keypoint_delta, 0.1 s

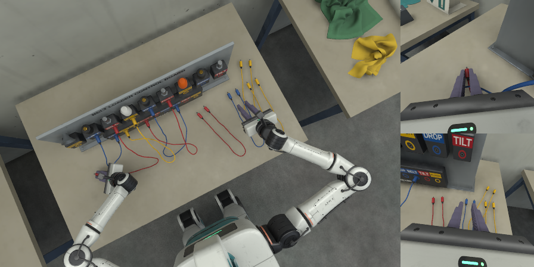R 187 1130 254, -32 71 63, 89 0 46, 25. L -467 1253 -44, -70 71 9, 13 0 99, 12. Base. Camera 1284, 0 99 12, 100 0 0

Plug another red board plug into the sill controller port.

R500500500 L517460498498501490501500515
